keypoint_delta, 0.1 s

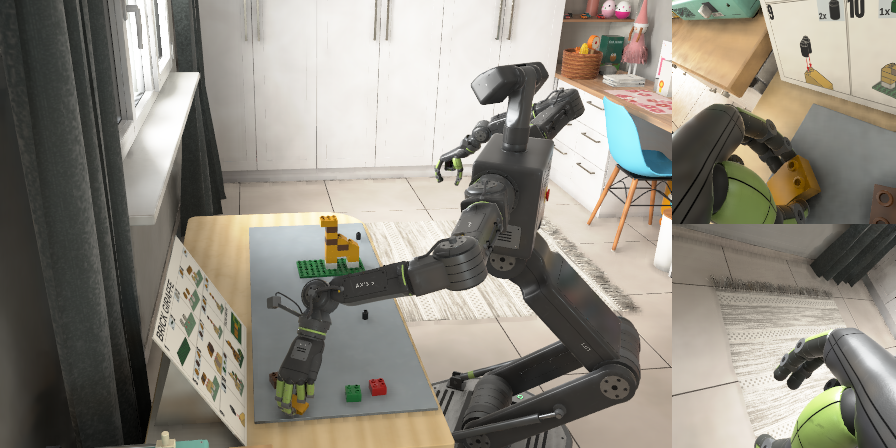R 417 820 2265, -1 100 -2, -80 0 60, 50, tips 15 14 124, 24 79 125, 6 79 126, -10 40 66, -21 39 60. L -75 887 1108, 1 100 0, 39 0 92, 29, tips 15 -24 124, 24 -68 125, 7 -69 125, -10 -40 66, -21 -39 59. Base. Camera 911, 1 40 92, 100 -1 0

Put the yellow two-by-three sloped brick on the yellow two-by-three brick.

R500500500497500503504500497t500500500i500500500m500500500r500500500l500500500 L500494500495501487506501515t500497499i499503499m500502499r500500500l500500500 B500500500
